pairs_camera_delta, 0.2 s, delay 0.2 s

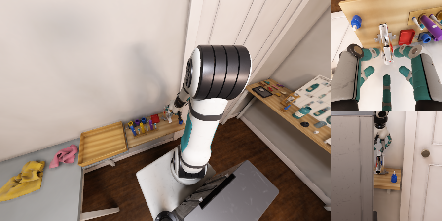R 51 -1 864, -21 28 94, -72 -69 4, 58, tips 0 -37 147, 35 -11 146, 22 30 147, -22 30 147, -35 -11 146. Camera 900, 0 -63 -78

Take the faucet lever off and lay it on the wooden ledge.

position x=-4 y=+2 z=+6 rotation rx=+3.2 ry=+0.8 rz=-8.1 grip=+1 index index_x=+0 index_y=+0 index_z=+0 middle middle_x=+0 middle_y=+0 middle_z=+0 ring ring_x=+0 ring_y=+0 ring_z=+0 little little_x=+0 little_y=+0 little_z=+0
